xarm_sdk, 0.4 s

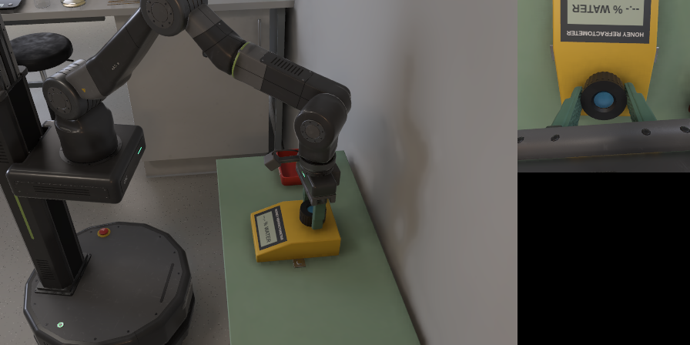R 664 -302 908, 0 0 -100, -32 95 0, 53. Camera 643 -1080 1648, -9 77 -63, 99 11 0
arm.set_servo_cartesian([664.5, -302.4, 907.9, -179.8, 0.0, -161.1])
arm.set_gripper_position(407)

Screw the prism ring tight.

arm.set_servo_cartesian([665.3, -302.4, 908.7, -180.3, 0.2, -159.7])
arm.set_gripper_position(492)
